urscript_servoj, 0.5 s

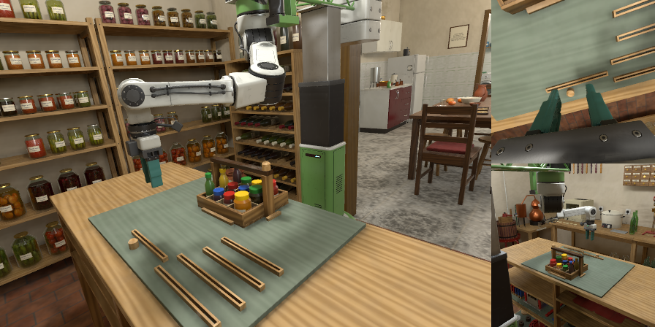R joints -52 68 82 79 -67 -94 -17, 857 90 196, -1 0 -100, 12 99 0, 41. Torso joints 607. Base. Camera 1126 781 430, -63 -72 -29, -73 67 -9
servoj([-0.9163, 1.1908, 1.4276, 1.3769, -1.1741, -1.6360, -0.3001])
rq_move(145)
set_torso([0.607])
set_base([0.000, 0.000, 0.0000])

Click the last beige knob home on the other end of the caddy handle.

servoj([-0.6302, 1.1220, 1.3841, 0.9007, -1.1059, -1.4315, -0.2552])
